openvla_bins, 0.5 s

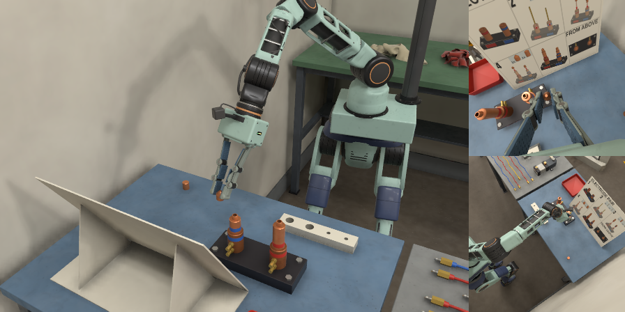R -29 76 1036, -33 94 11, -76 -33 56, 19. Camera 772, -3 -85 -53

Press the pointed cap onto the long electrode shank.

196 133 64 127 108 114 0
